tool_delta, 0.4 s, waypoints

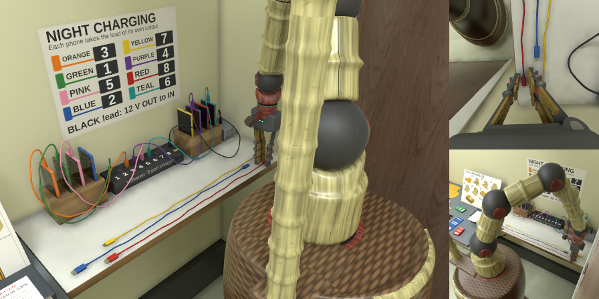R 134 675 1085, 0 100 0, -73 0 68, 20. Base. Camera 695, 0 51 86, 100 0 0

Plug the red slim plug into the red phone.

R500500503500500500490 B501500500
